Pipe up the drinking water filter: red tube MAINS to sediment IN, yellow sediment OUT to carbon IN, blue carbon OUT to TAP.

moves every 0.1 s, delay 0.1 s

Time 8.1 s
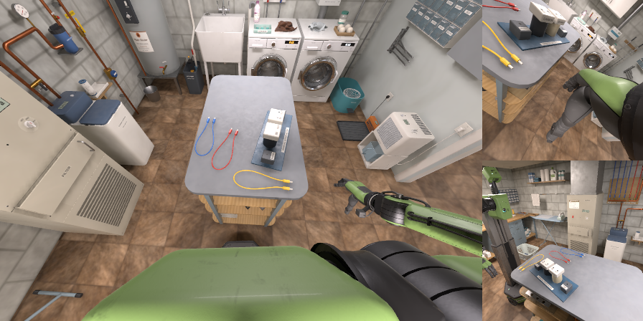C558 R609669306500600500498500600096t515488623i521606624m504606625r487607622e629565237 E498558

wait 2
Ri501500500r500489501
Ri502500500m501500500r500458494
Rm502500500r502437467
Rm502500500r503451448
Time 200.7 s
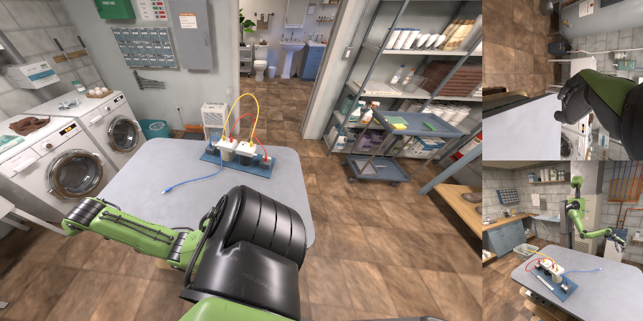C544 R369646321479574564413516453025t515527624i524567625m506567625r490540566e464630288 E423544

R500500501 B500500435
B500500428
B500500424
B500500422
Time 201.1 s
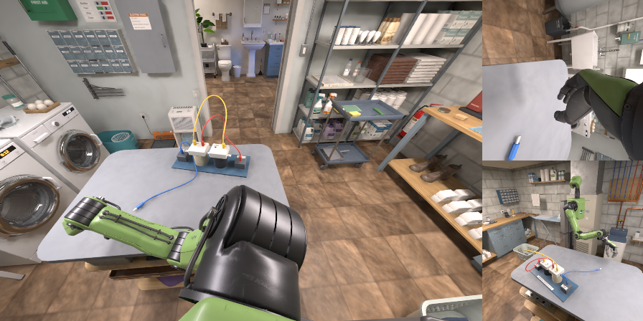C544 R369646321479574564413516454025t515527624i524567625m506567625r490540566e465630290 E423544

B500500421
B500500421
B500500424
B500500428
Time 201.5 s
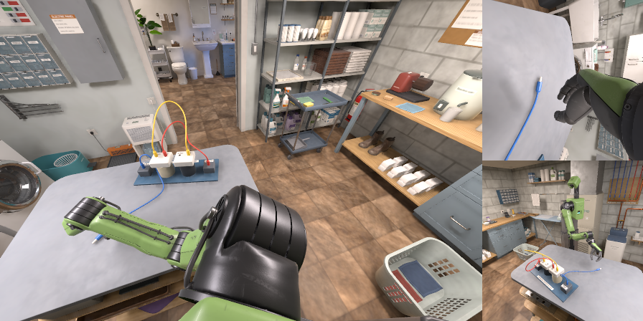C544 R369646321479574564413516453025t515527624i524567625m506567625r490540566e463630288 E423544

B500500434
B500500441
B500500450
B500500461
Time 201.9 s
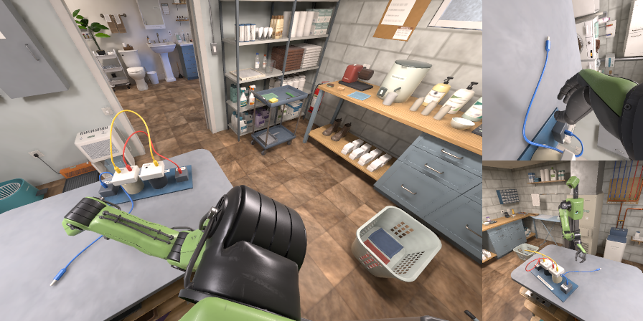C544 R369646321479574564413515453025t515527624i524567625m506567625r490540566e463630288 E423544

R500500499500500500500 B500500472
B500500483
R499500499
hold
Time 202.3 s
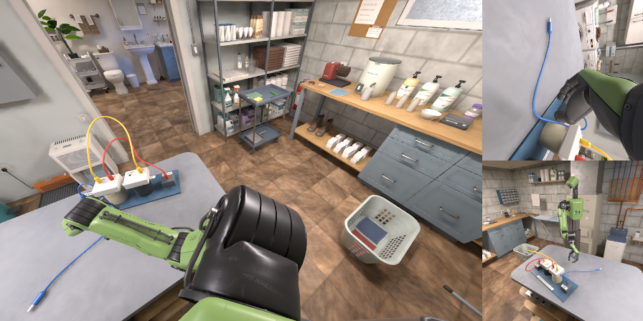C544 R369646321479574564413515453025t515527624i524567625m506567625r490540566e465630289 E423544

hold
hold
hold
hold
E511501
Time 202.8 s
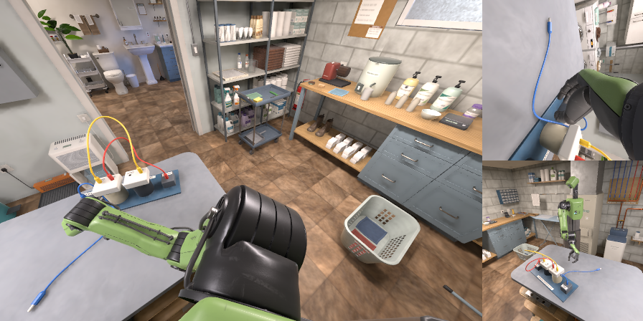C544 R369646321479574564413515453025t515527624i524567625m506567625r490540566e465630289 E423544

E535502
E569504
E601506
E626507
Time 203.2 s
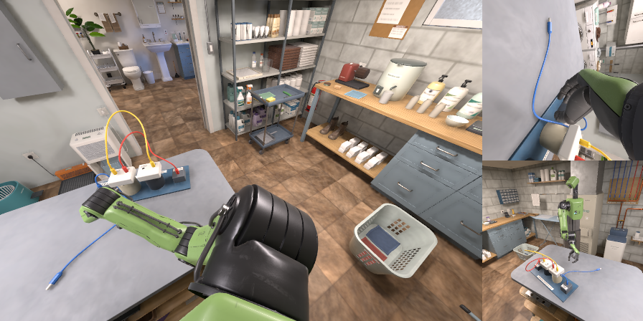C544 R376646331484574565410515460025t515527624i524567625m506567625r490540566e469630292 E427544

E638508
E635508
E618507
E589505
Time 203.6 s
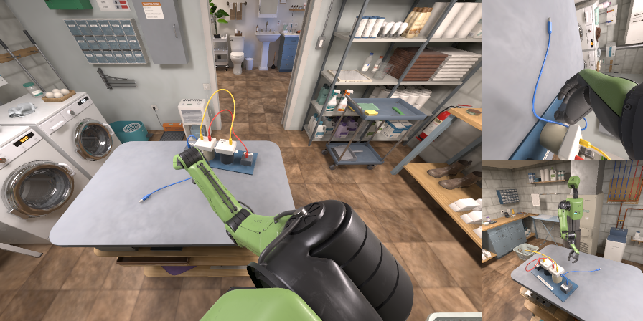C546 R454645385523574563403515518025t515527624i524567625m506567625r490540566e509629300 E461546

E553503
hold
hold
hold
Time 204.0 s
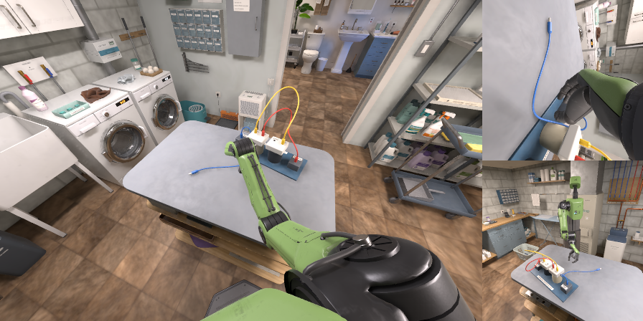C547 R502645392541574553413515546025t515527624i524567625m506567625r490540566e530629295 E478547

hold
hold
hold
R492503501498503504500i500501500m500501500
R482507503495507510500t500507498i499497499m500497499r500500499
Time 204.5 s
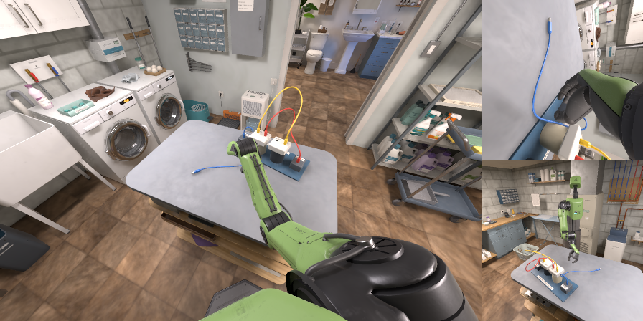C547 R504645392541574553413515547025t515527624i524567625m506567625r490540566e530629295 E479547

R469512504492511516500t500501500i500498500m500499500r499500500
R458515504489514520500t501509498i499496499m500496499r500500499
R450515503487516523500t502518495i499492498m499492497r500500497
R445513500487518524500t500497501i500502501m500501501r501500500
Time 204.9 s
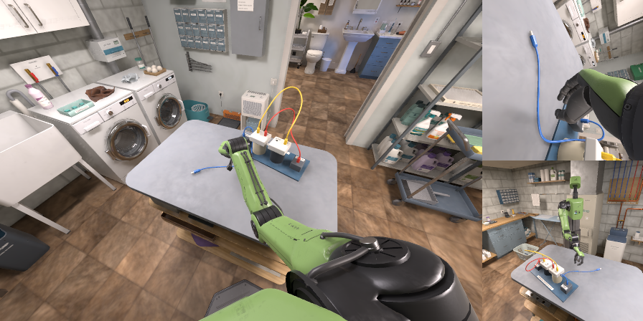C547 R489651393529589535421502561015t516533623i523563624m506564624r490540565e523625298 E479547

R442511496485518524500i501504502r500500501
R440509494484518522500r500500502
R441505491484517521500i500501500
R444504489485516519500
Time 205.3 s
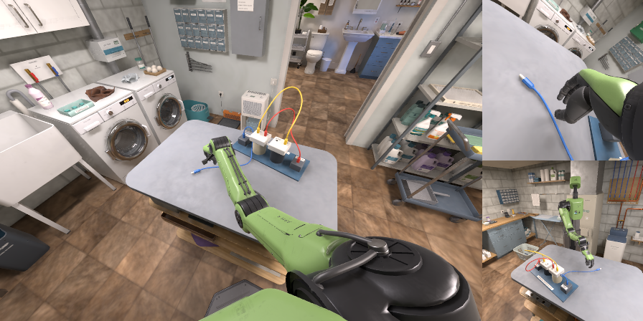C547 R463656391503600509441494580022t515529624i524566626m506566625r490540566e511617303 E479547

R456502489488513515500
R470500491492509510500
R485500495496505505500
hold
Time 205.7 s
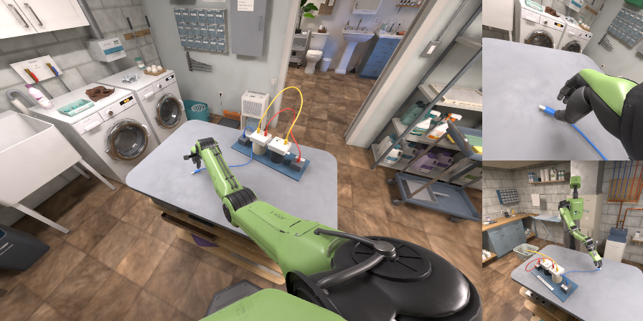C547 R446657387484599495456498590022t515528624i524566625m506566625r490540566e503611305 E479547

R499500499
hold
hold
hold
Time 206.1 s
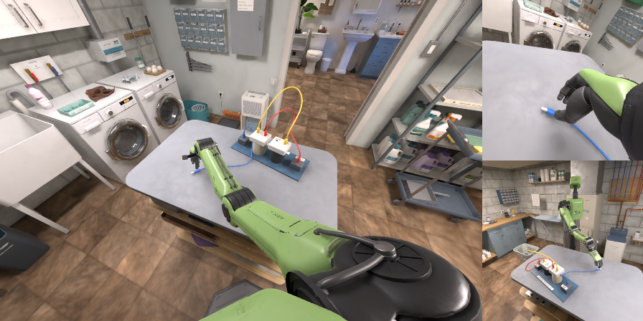C547 R446657387483598495457498590022t515528624i524566625m506566625r490540566e502611305 E479547

R500504501
R500510501
R500516501
R500520500
R500519500
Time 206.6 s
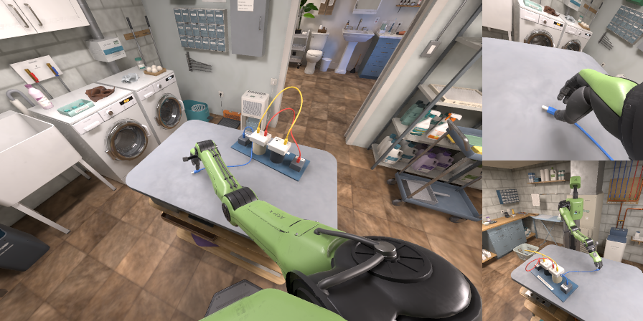C547 R445661387484598495457498590022t515528624i524566625m506566625r490540566e503610305 E479547

R500516500
R500512500
R500509500500500500500
R500506500
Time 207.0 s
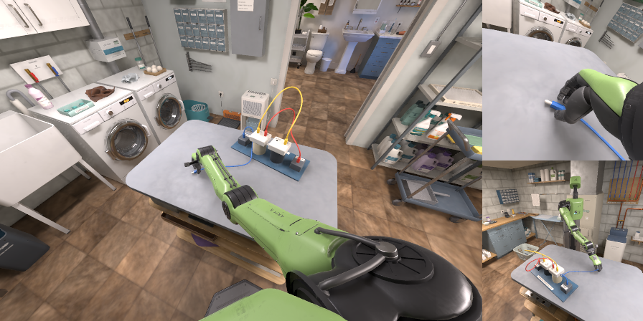C547 R445668387484599495457498590022t515528624i524566625m506566625r490540566e503609306 E479547

R500505500
hold
hold
R501503500t500505500i500496500m500497501
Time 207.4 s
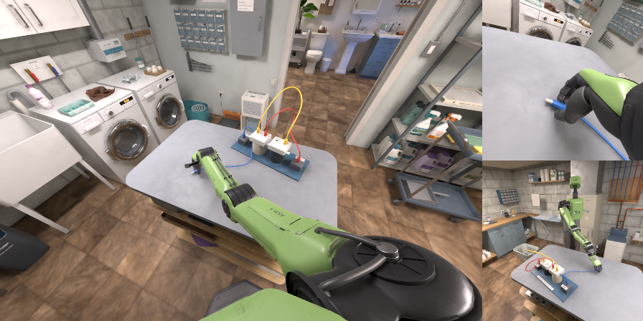C547 R445669387484599495457497590022t515528624i524566625m506565625r490540566e502608307 E479547

Rm500496501
Rt500505500i500495500m500496500
Rt500504500i500495500m500495500
Rt500504500i500495500m500495500
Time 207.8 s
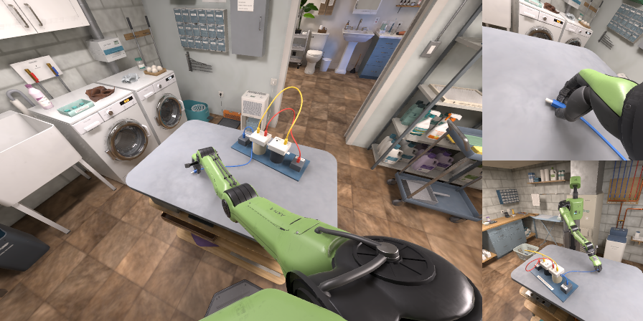C547 R445669387484599496457497590014t515532624i524562625m507562625r490540566e503608307 E479547

Rt500501500i500499500m500499500
R501504498499500500500t501512496i499495498m499496498r500500499
Rt502522491i498490496m499491495r500500497
Rt503528488i497486495m499487494
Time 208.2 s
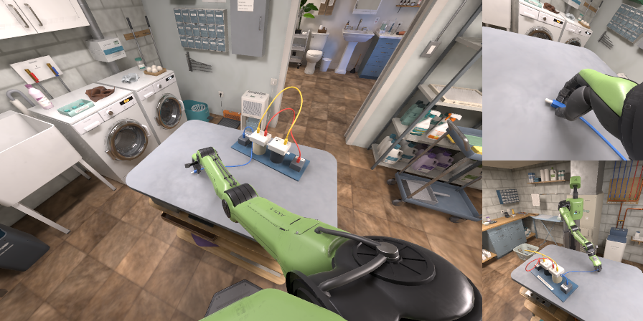C547 R445669387484599496458497590011t515534624i524560626m506561625r490540565e503608307 E479547

R500500498t503526489i497486494r500500497
R499497499i498485494m499487494r500500497
R499492500t502523491i498487495m499488495r500500497
R500486500t502519493i499490496m499491496r500500497
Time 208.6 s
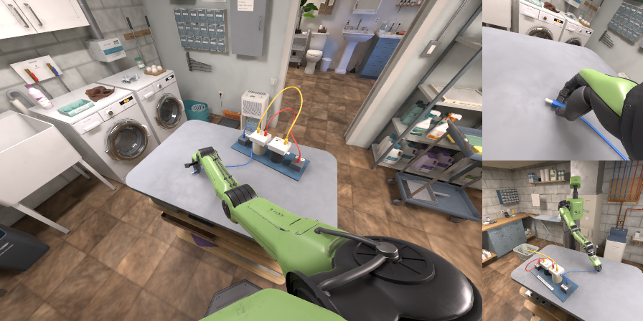C547 R445668387484599495457498590009t515535624i524559625m506560625r490540561e503609306 E479547

R500483499r500501497
R500481499r500501497
R499484500500500500500i498490497
R499488500
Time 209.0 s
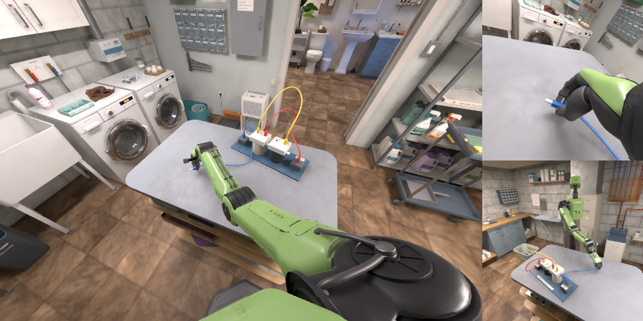C547 R445661387483598495457497590009t515535624i524559625m506560625r490541557e503610305 E479547

R499491500500500500500r500501499
R500495500
R500498500
R500499500
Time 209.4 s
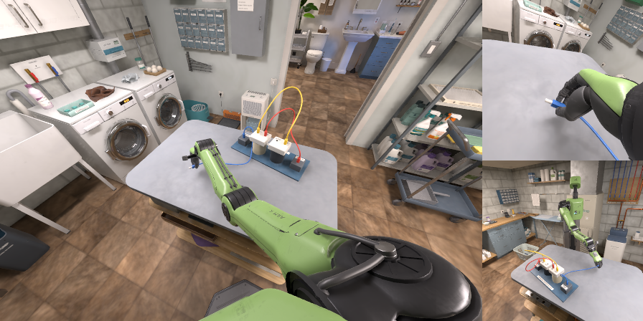C547 R445658387483598495457498590009t515535624i524559626m506560625r490542556e502610305 E479547

hold
hold
R500490502499503502500
R499477504499506505500
R500462507499510509500
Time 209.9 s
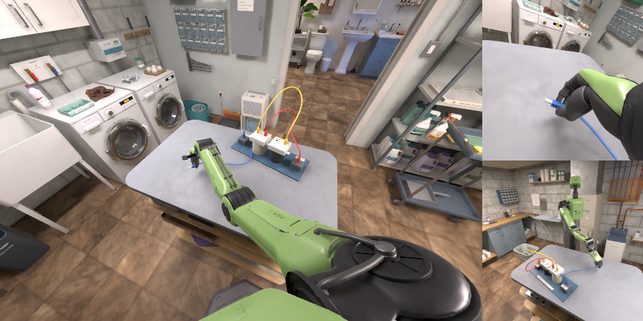C547 R445657387482598494458498591009t515535624i524559626m506560625r490542556e502610305 E479547

R501451508498514512500
R504443509498515513500
R507440508499516514500
R511441508500516515500
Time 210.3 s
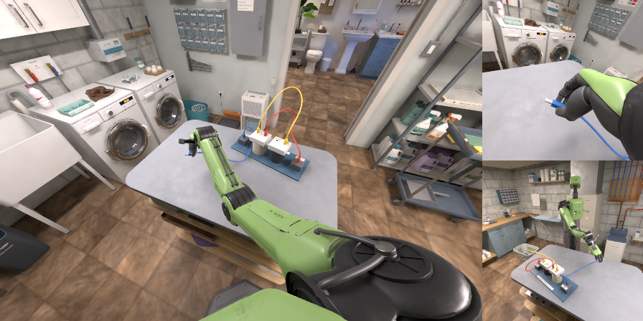C547 R445637391466594497476494597009t515535624i524559626m506560625r490542556e503610306 E479547

R515442509502515515500t502520493i497489496r500501499
R520442510504515515500t502519493
R523444511506514515500i498489496
R525446511508513514500t502520492
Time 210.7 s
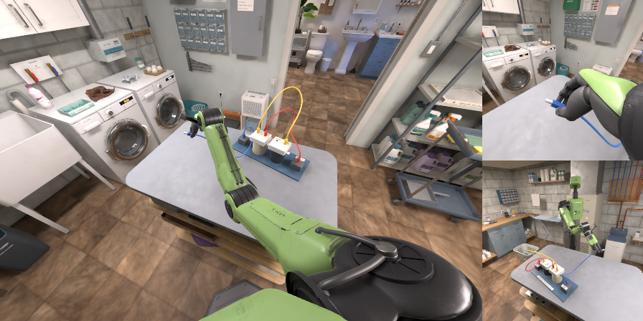C547 R451611395446584510501489599010t515535624i523559625m506560625r490543555e505610307 E479547

R527447511509512514500t503523491i498487495m500489495
R529449509511511513500t503525489i498486494m500488494
R531449508513510512500t503527488i498485494m500487494
R532450506514509511500i498486494
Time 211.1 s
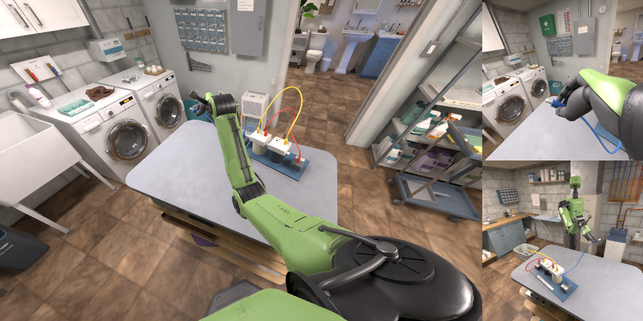C547 R462588400434568531522478595009t515535624i523559625m506560625r490543555e510610310 E479547

R533449504515508511500
R535450501516507510500
R536452497517507508500
R537453493519506506500
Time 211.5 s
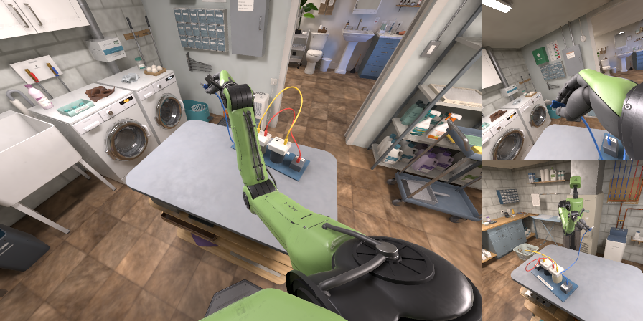C547 R476565403430548552538463585009t514535624i525558625m507560625r490543555e518610313 E479547

R537454490520505503500
R537458486521505499500t505526489
R535465484521505496500
R528478486517504493500
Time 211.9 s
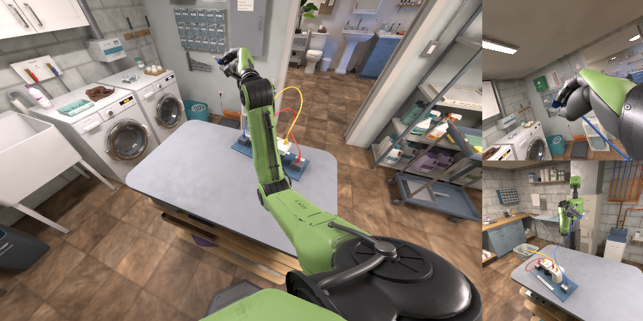C547 R492545399433527569546443568009t514535624i525558625m507560625r490543555e530611316 E479547

R518489490511504493500
R509496495506502495500
hold
hold
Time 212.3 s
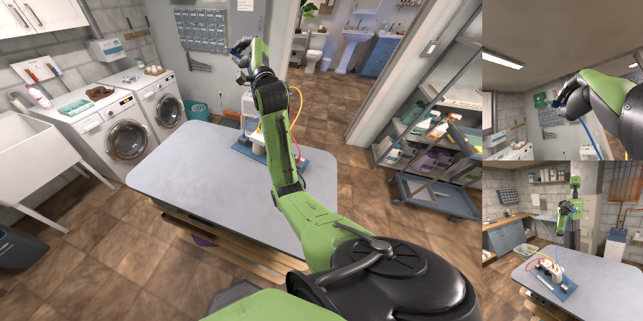C547 R501538395439520577543427553009t515535624i525558625m507560625r490543555e539612315 E479547

hold
hold
hold
hold
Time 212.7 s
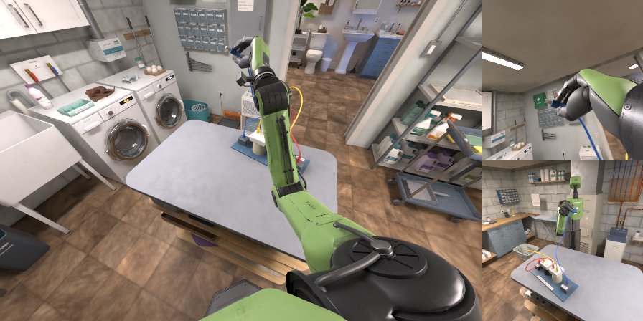C547 R501538395439520577543427553009t515535624i525558625m507560625r490543555e540612315 E479547

hold
hold
hold
Rt505527489
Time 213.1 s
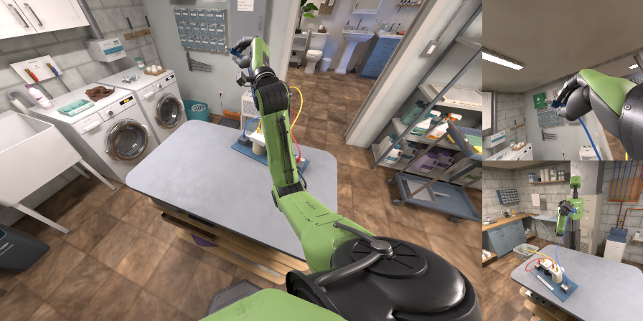C547 R501538395439520577543427553009t515535624i525558625m507560625r490543555e540612315 E479547

hold
hold
hold
hold
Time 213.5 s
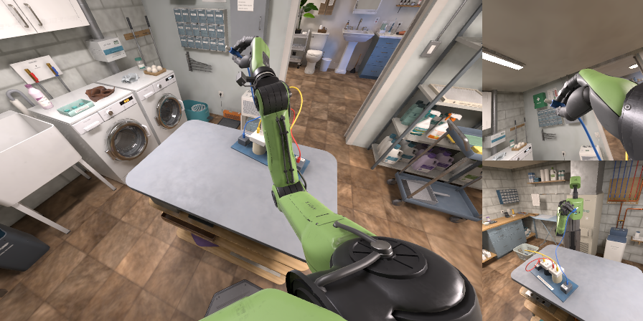C547 R501538395439520577543427553009t516535624i525558625m507560625r490543555e540612315 E479547

hold
hold
R501505501501501496500
R503511503502503490500
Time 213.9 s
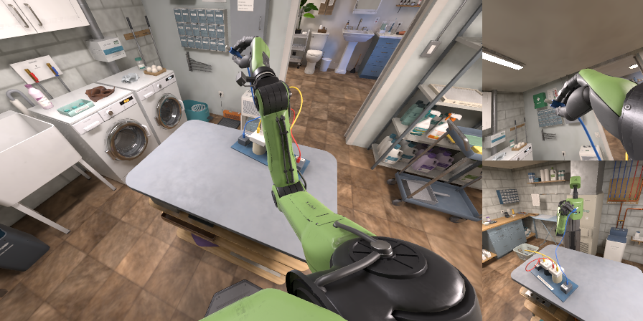C547 R501538395439520577543427553009t516535624i525558625m507560625r490543555e540612315 E479547

R506519505502505484500
R508525506503506479500
R509530507504507475500
R509532507505507474500t505524490i497488495m498489494
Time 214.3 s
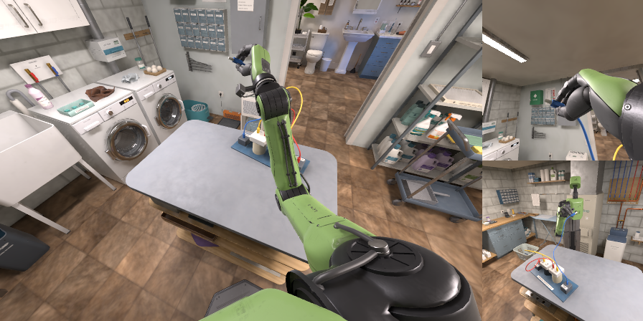C547 R503546397449529581530418548009t516535624i525558625m507560625r490543555e543615313 E479547

R510532507505507474500t504519493i497490497m498491496
R511533507504507473500
R512533507504506473500t502519493i497489496
R513533507504506473500i498488495m500493497
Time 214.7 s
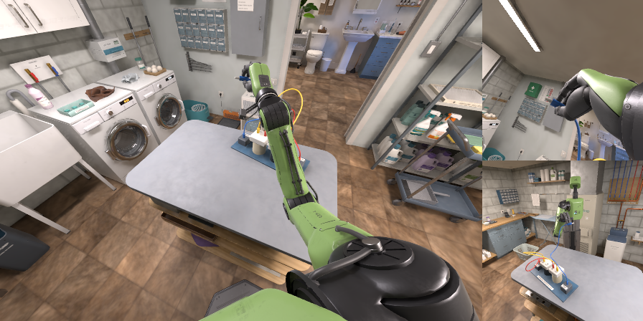C547 R509560400472540587500409541009t518535624i524560626m506558624r490543555e549619307 E479547

R515534507503506473500
R516535507503505473500
R517536508503505473500t500519493
R518538509502505473500
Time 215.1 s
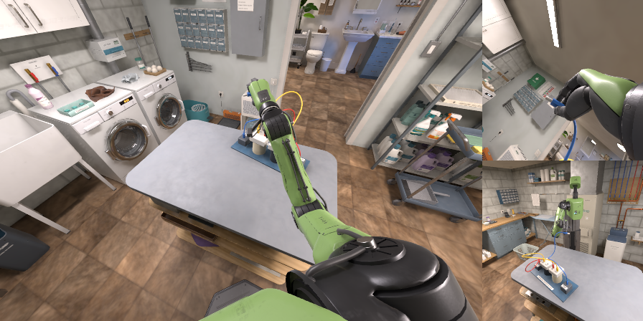C547 R516575403496542591467414538009t518535624i524560625m506558625r490543555e556623302 E479547

R520540509502504472500
R522542509502504472500t499519493
R524543508501504472500
R526544508501503473500
